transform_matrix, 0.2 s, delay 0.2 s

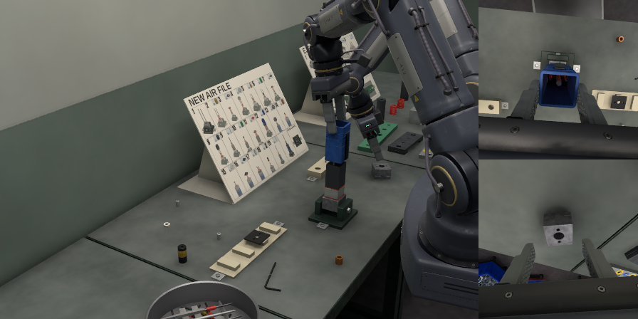R 313 -386 79, -35 -14 -93, 39 -92 0, 61. L 366 -120 245, -21 4 -98, 19 98 0, 45. Base. Camera 77 1126 721, 36 -84 -41, -92 -39 -2
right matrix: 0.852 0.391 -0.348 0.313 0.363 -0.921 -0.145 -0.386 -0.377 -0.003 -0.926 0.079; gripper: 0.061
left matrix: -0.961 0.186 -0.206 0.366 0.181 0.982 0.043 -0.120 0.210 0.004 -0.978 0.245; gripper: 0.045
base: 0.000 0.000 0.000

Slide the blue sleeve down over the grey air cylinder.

left matrix: -0.961 0.186 -0.206 0.367 0.182 0.982 0.042 -0.119 0.210 0.003 -0.978 0.242; gripper: 0.035
